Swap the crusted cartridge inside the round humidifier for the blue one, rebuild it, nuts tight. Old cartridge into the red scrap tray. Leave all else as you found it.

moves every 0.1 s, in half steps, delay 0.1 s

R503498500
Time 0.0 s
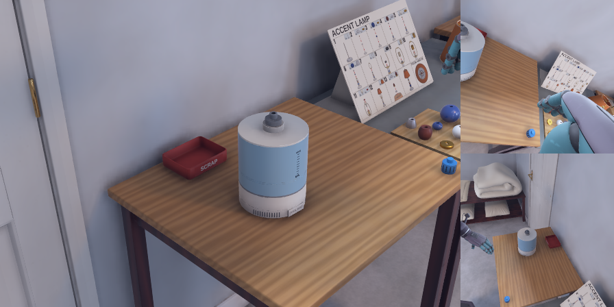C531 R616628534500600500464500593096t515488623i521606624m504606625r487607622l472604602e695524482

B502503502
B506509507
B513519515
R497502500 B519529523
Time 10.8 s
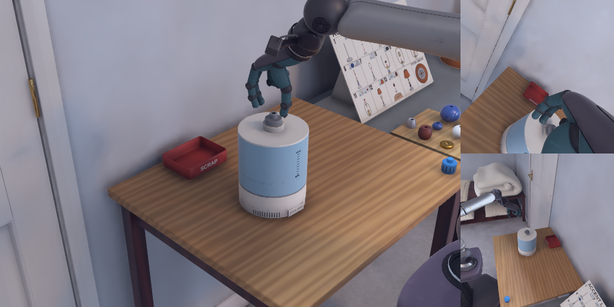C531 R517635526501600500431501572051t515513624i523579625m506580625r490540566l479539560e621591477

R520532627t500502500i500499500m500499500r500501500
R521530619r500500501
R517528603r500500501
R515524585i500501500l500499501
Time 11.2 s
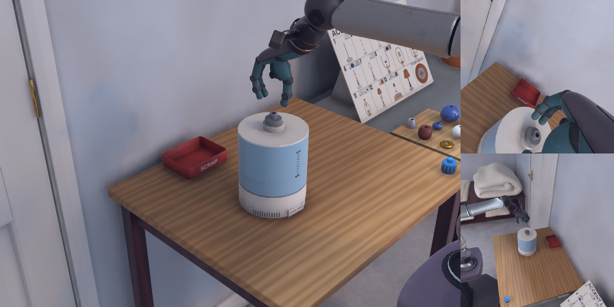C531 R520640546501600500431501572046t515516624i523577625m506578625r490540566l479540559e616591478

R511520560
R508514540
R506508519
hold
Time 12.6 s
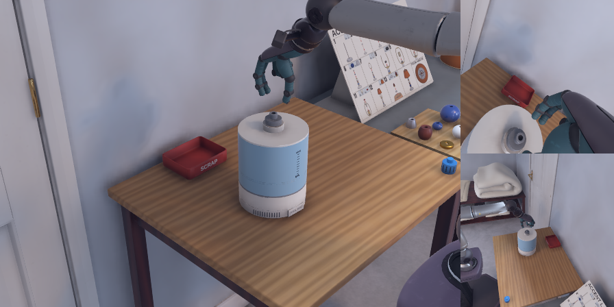C531 R522643556500600500431500572047t515516624i523578625m507578625r490540566l479539560e610591481

R499542497
R501554498t500501500m500499500
R503556499t500506499i500497500m500497499r500500499l500501499
R503556499t500505500i500495500m500495500
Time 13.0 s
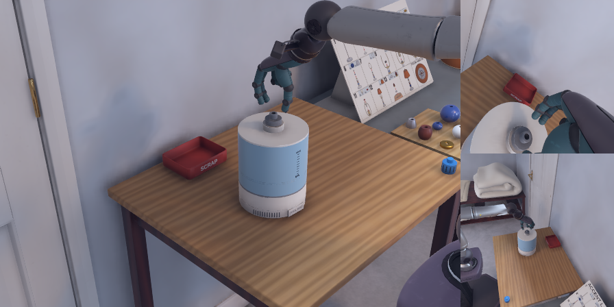C531 R521650556500600500431500572046t515516624i523578625m507578625r490540566l479539560e610591481

R503544499t500504500m500495500
R503532499t500503500i500495500m500496500l501500500
Rt500503500i500495500m500495500r500500501
R503508499t500503500i500495500m500495500
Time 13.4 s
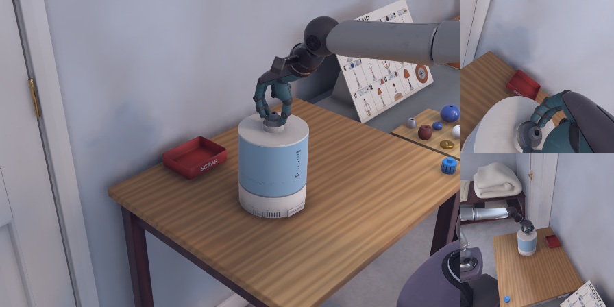C531 R521657556500600500431500572034t515522624i523571625m506571625r490540566l479539559e609591481

Rt500500501i501500500m500495500
Rt500504500i500499500m500499500
Rt501511498i499496499m500498499r500500497l500500498
Rt501517495i499492498m500495497
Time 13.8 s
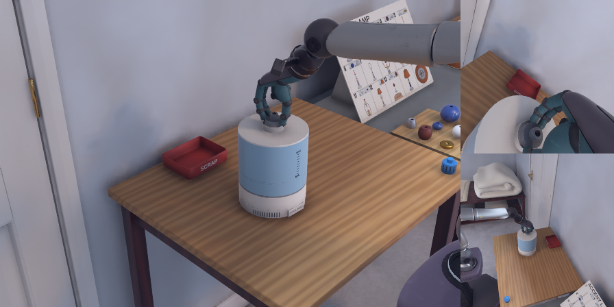C531 R521657556500600500431500572032t515523625i524570625m507569625r490540566l479539559e609591481

Rt501517495m499494497r500500497l501500497
Rt501517496i499490498m499492498r500500497
R502492501r500500497l501500498
R503478499r500500497l500500498
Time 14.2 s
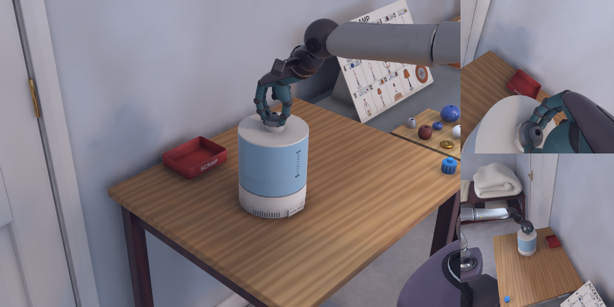C531 R521657556500600500431500572029t515524624i524569625m506568625r490540562l479539556e609591481

R493460489t502517496r500500497l500500498
R480440469
R460444442r500501497l500501498
R442468416
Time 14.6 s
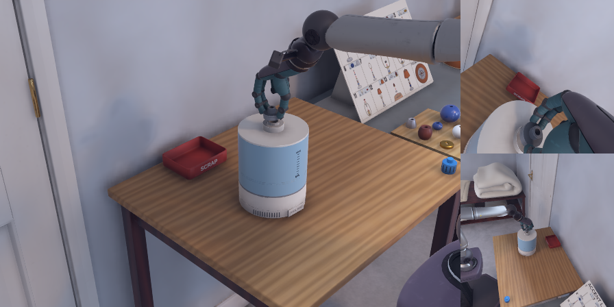C531 R519650552500600500431500572029t515525624i524569625m506568625r490540559l479540553e610591481

R429506398
R425542394r499501499l500501499
R431574401
R438598410
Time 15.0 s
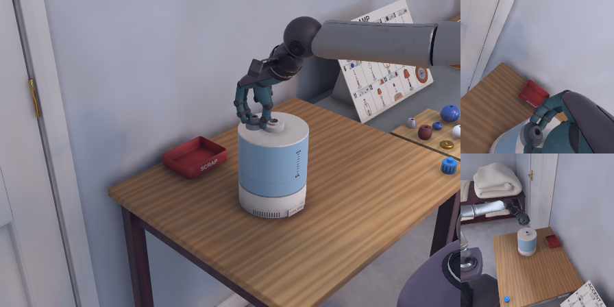C531 R507654536500600500431500573029t515525624i524569625m506568625r490541557l478541552e608591480

R449616425499500502500r500501499l500501499
R460630438e446508495
R469638452
R477644464
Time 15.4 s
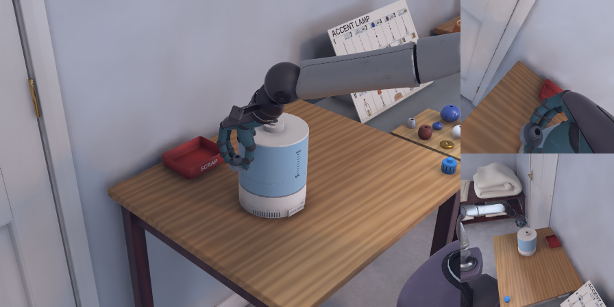C531 R499673526500600500431500573029t515525624i524569625m506568625r490542556l478542551e600592480

R486644475
R492644486
R498632493
R501616496
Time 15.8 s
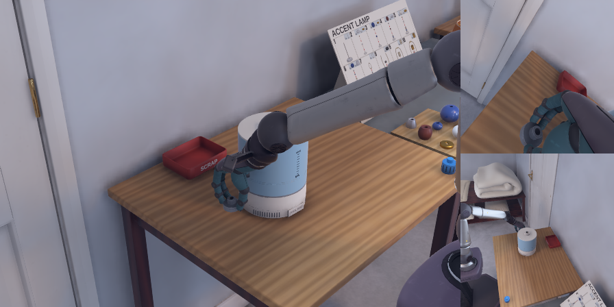C531 R497696523500600500431500573029t515525624i524569625m506568625r490542556l478542551e588596479

R504590500
R504564500
R504538500
R502520501
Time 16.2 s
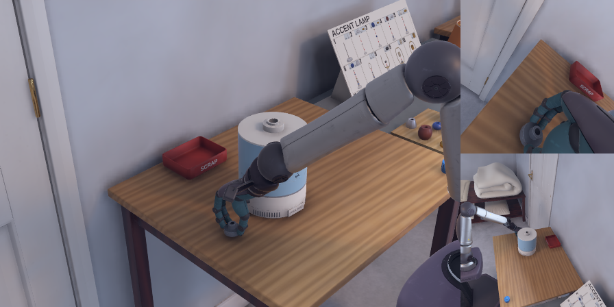C531 R497709522500600500431500573029t515525624i524569625m506568625r490542556l478542551e580599478

Rt500508498i499495499m500496499
Rt499500500i500499500m500499500
R503502499t500498500i500502500m500502500
Rt500497500i500505500m500505500
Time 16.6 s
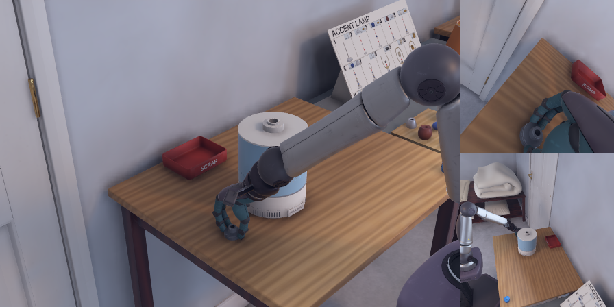C531 R497710522500600500431500573031t514523624i524570626m506568625r490542556l478542551e579599478

Rt500497500i500505500m500505500
Ri500503500
Rm500502500r500498503l500500502
Rt501499500r500498506l501498505
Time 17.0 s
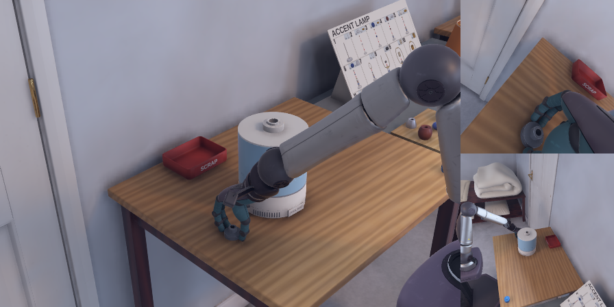C531 R497710522500600500431500573040t514520624i524575626m506574625r490542557l478542551e579599477

Rr500500505l501497505
Rr500500503l501498505
Rm501500500r500500502l500500503
Rr500500502l500500502
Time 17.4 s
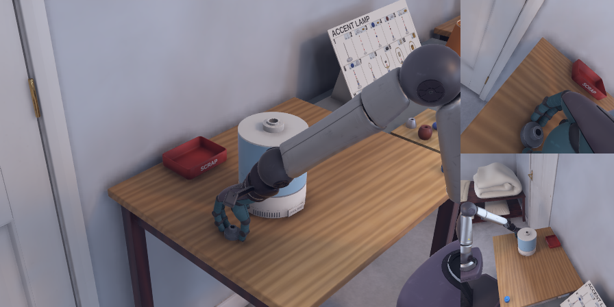C531 R497710522500600500431500573040t515519624i524575626m506574625r490541562l479539557e579599477

Rr500500502l500500502
Rr500500502
R502496501t500497500i500503500m500503500r500500502
R502484501r500500502
R502468501
R502436501
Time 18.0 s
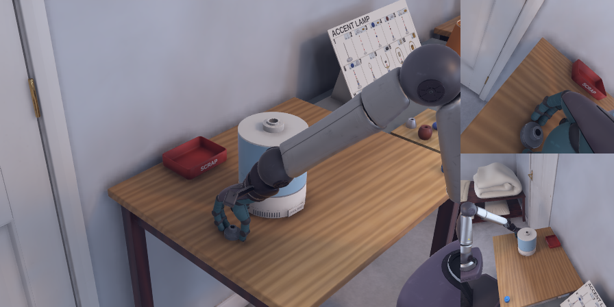C531 R497709522500600500431500573045t515517624i524577626m507577625r490540566l478540559e580599478

R503408499
R504382501
R505366504t500495500i500504500m500505500
R509360510
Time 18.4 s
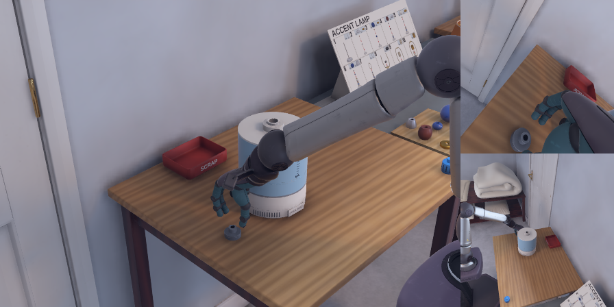C531 R497695523500600500431500573046t515516624i524578626m507578625r490540566l478540559e590595480

R515358516
R524362528t500499500
R532366540
R541374554
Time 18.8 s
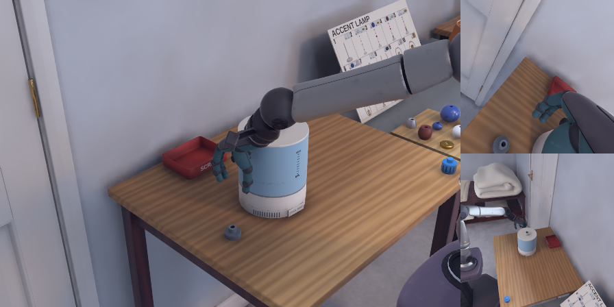C531 R499676525500600500431500573055t515512624i524581625m507582625r490540566l478540559e599593480

R550384566
R561402581
R568420592
R574446599
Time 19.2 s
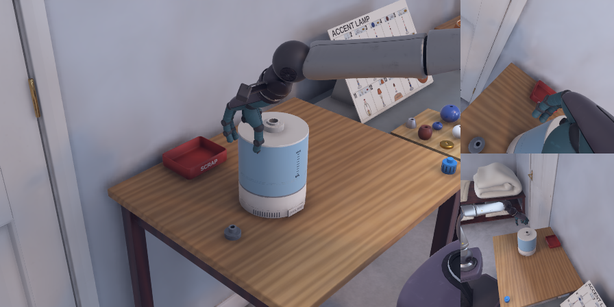C531 R507656536500600500431500573055t515512624i524581625m507582625r490540566l478540559e608591480

R574470599
R567494588
R555512570
R538522547
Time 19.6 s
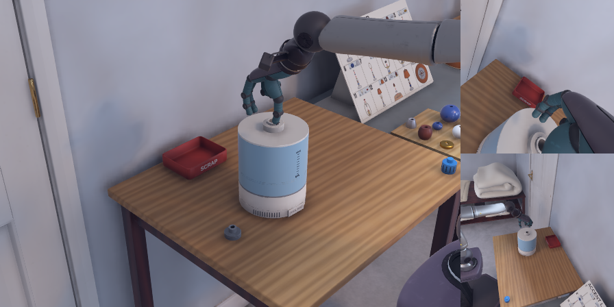C531 R517651551500600500431500572055t515512624i524581625m507582625r490540566l478540559e610591481

R522524527
hold
hold
R504502501
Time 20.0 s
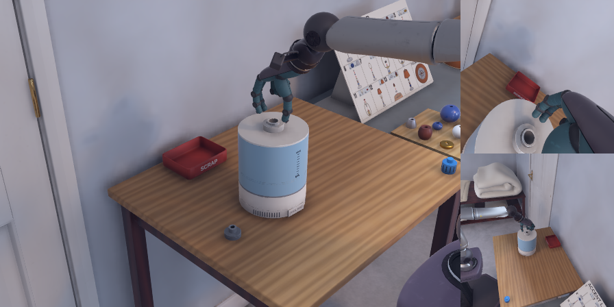C531 R521655555500600500431500572055t515512624i524581625m507582625r490540566l478540559e609591481

hold
hold
hold
R503506499
R503516499t500501500
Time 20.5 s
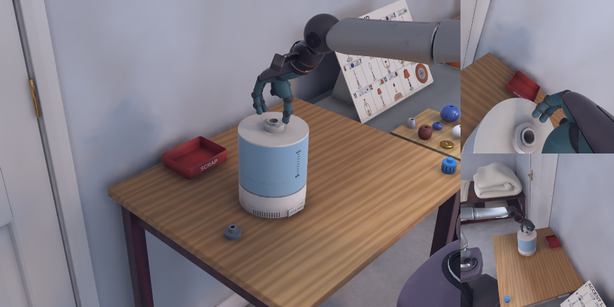C531 R521655556500600500431500573055t515512624i524581625m507582625r490540566l478540559e609591481

R503524499t500507500i500497500m500497500r500500499
R503530499t500505500i500495500m500495500r500499500
R503526499t500505500i500495500m500495500r500499500
R503520499t500504500i500495500m500495500r500500501
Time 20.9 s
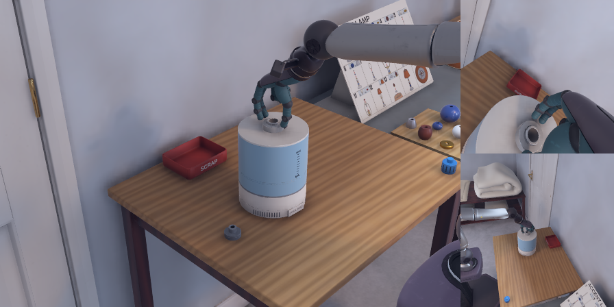C531 R521659556500600500431500573046t515517624i524578626m507579625r490540566l478540559e609591481

R502512501i500495500m500495500r500501500
Rt500499500i500495500m499500500
Rt500505499i500497499m500498499
R503502499t501516497i499494499m500494498r500500497l500500498
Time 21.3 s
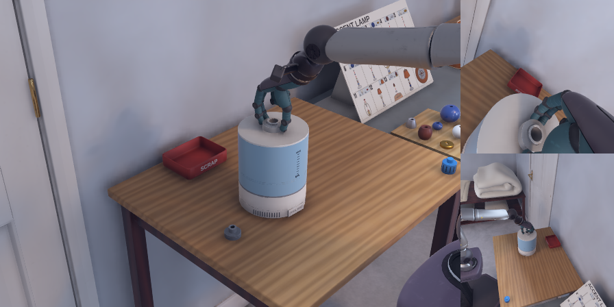C531 R521661556500600500431500573042t515517624i524574626m506576625r490541566l478540559e608591482

Rt502525494i499490498m500489497
Rt503526494i498488498m500488497r500500497l501500497
Rt503526493i498487497m499487496r500500497
Rm499487497r500500497l501501498
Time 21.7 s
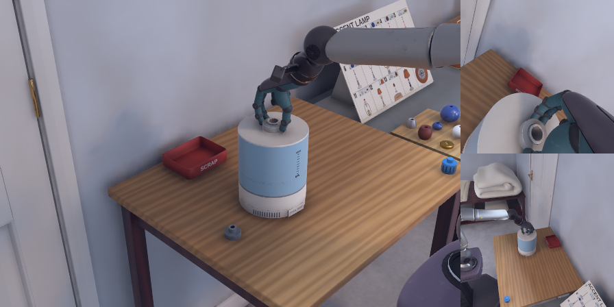C531 R521661556500600500431500573039t515520624i524574625m506575625r490540562l479540556e609591482

R503490499i499487497r500500497l500500498
R503470499r500500497l500500498
R502456501
R502448501r500501497l500501498
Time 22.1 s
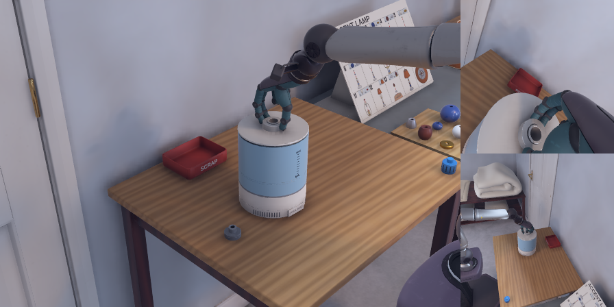C531 R521658555500600500431500573038t515520624i524573625m505574625r490540559l479540554e609591481

R502458501
R503472499
Rr499501499l500501498
hold
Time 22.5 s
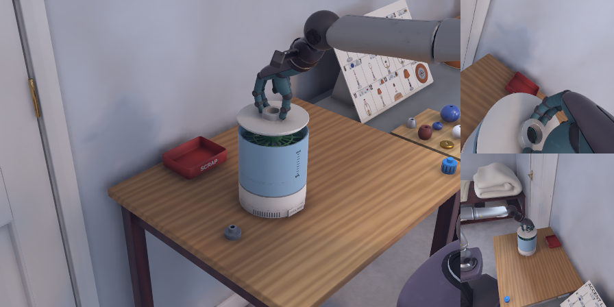C531 R521653556500600500431500573038t515520624i524573625m505574625r490541557l478541552e610591481

hold
Rt502525493m501488496r500502499
R503496499
R503490493
R506480479
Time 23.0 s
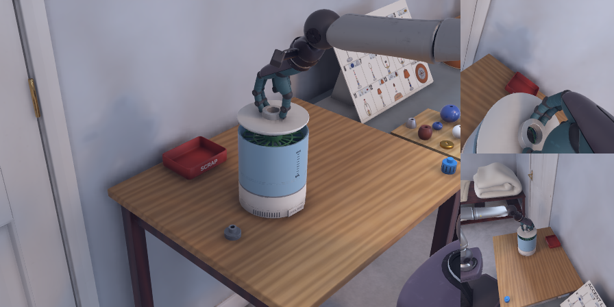C531 R521653555500600500431500573038t515520624i524573625m506574625r490543556l478542551e610591481

R511470449
R516462418
R523464389
R525474373
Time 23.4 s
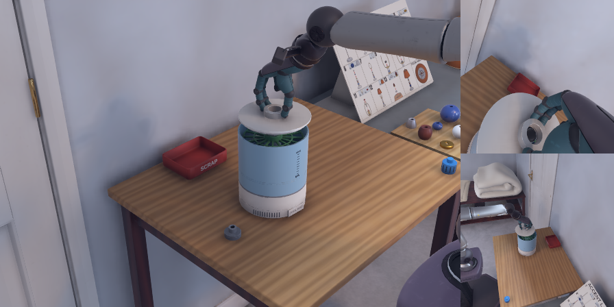C531 R522648547500600500431500573038t515520624i525573625m507574625r490543556l478542551e617591478

R526494364
R526514364
R526540371
R523566383
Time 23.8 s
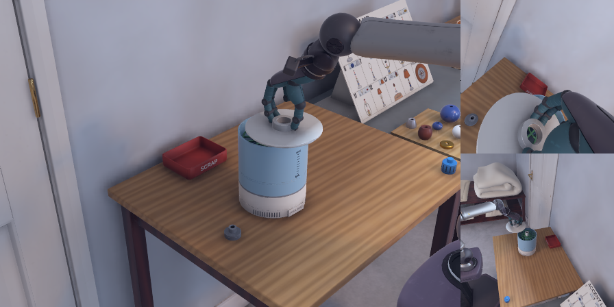C531 R526648526499600500431500573038t515520624i525573625m507574625r490543556l478542551e630592474

R519594405
R514614424
R509628448
R506636466
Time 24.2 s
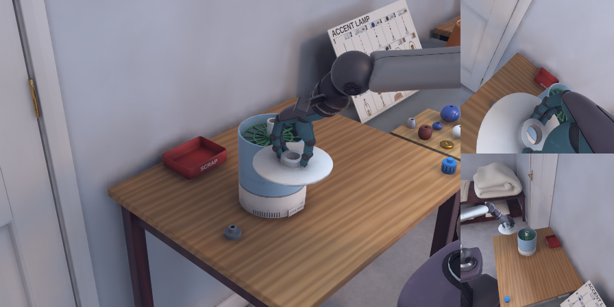C531 R528662511500600500431500573038t515520624i525573625m507574625r490543556l478542551e634593473

R505640482
R505642491i497486497m500490497
R505638498
R503632499
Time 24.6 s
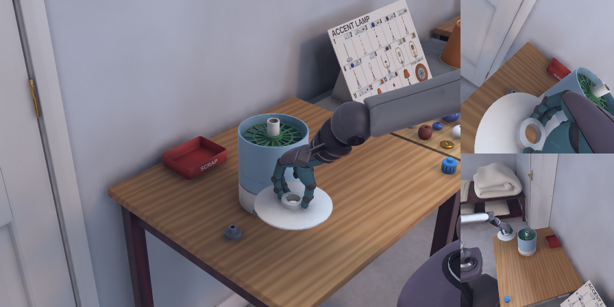C531 R529684508500600500431500573037t515521624i524574625m506573625r490543556l478542551e625591475

R503614499
R503596499
R503568499
R503546499
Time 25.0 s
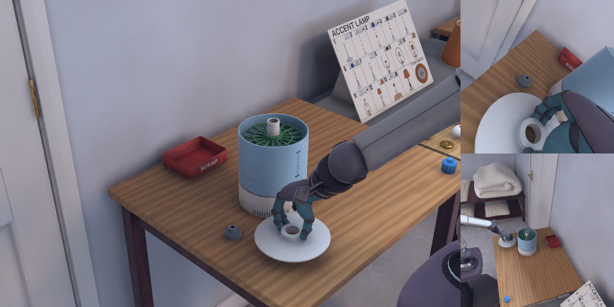C531 R529702508500600500431500573037t515521624i524574625m506573625r490543556l478542551e613591479

R503526499
R503514499t503519496i498489498m500492498
Rt501506499i499496499m500497499
Rt500499500i500501500m500501500
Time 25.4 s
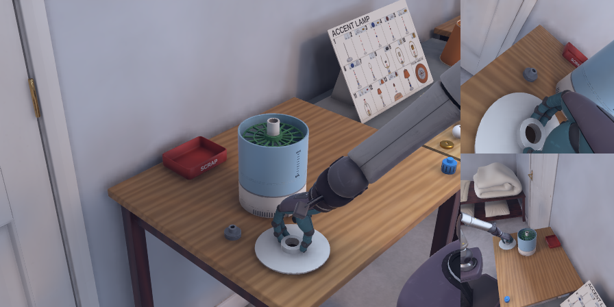C531 R529707508500600500431500573037t515521624i524574625m506573625r490543556l478542551e610591480

R502500501t500497500i500503500m500503500
Rt500496500i500504500m500504500
hold
Ri500501500r500499502l500499501
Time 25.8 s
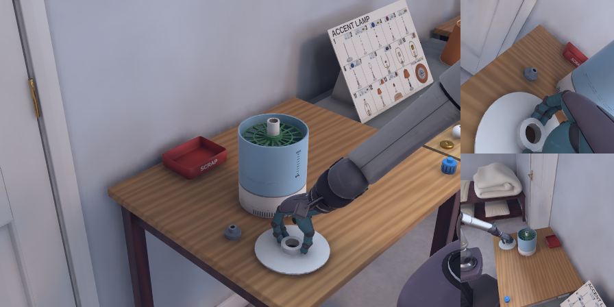C531 R529707508500600500431500573044t515518624i524577625m506576625r490543556l478542551e610591480

Rm500501500r500498503l500499504
Rr500498507l500499503
Rr500499504l501499505
hold
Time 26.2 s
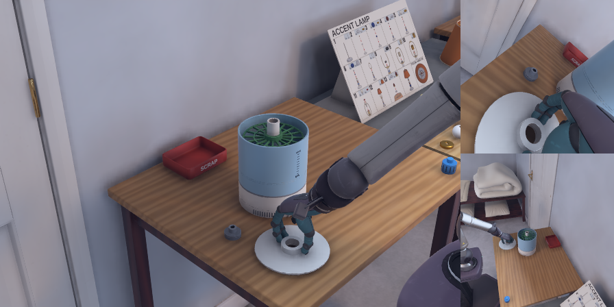C531 R529707508500600500431500573047t515516624i524578625m506578625r490541561l478540554e610591480

Rr500500502l500500503
Rl500500502
Rr500500502
Rr500500502
R502490501t500497500i500503500m500504500l501500501
